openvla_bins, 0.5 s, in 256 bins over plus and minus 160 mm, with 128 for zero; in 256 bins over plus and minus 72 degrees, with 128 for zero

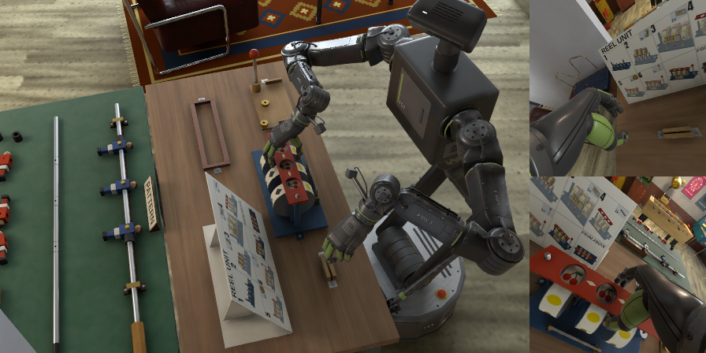R 61 -52 1827, 7 71 70, -97 21 -12, 69, tips 15 5 124, 24 88 126, 6 89 126, -10 41 64, -22 39 58. L 192 191 1529, 3 63 78, 84 -44 32, 34, tips 15 -23 124, 24 -72 125, 7 -71 126, -10 -40 66, -21 -39 60. Base. Camera 2392, -4 -63 -77

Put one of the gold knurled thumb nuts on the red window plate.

126 103 105 128 128 127 130 128 138 128 128 119 128 128 118 128 128 128 129 128 128 128 128 128 128 128 128 128 89 128 128 128 128 128 128 128 128 128 128 128 128 128 128 128 128 128 128
